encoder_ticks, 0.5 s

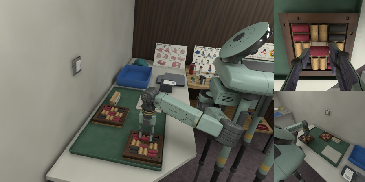R joints -96 105 73 114 69 98 68, 564 242 88, 0 0 -100, -100 1 0, 43. Torso joints 547. Base. Camera 515 989 741, 13 -88 -46, -98 -18 6
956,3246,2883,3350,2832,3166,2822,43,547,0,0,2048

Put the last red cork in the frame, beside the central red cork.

955,3225,2913,3369,2863,3144,2811,39,547,0,0,2048
